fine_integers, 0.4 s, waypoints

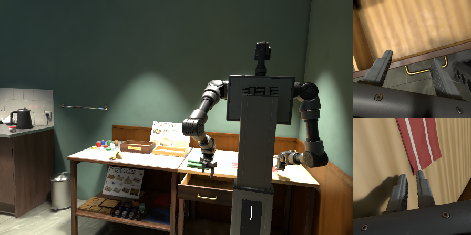R 467 -181 852, 76 16 -63, 64 2 77, 15. L 91 292 865, 36 7 -93, -41 -88 -23, 61. Base. Camera -1503 40 1423, 95 29 -12, 29 -96 3
46742,-18098,85243,16484,18263,9486,1514,9132,29205,86484,-28622,6824,-5145,6116,0,0,0

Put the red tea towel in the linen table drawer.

46768,-18080,85241,16485,18265,9485,1514,12848,29215,88300,-30957,1718,-3475,6716,-5,1,-2
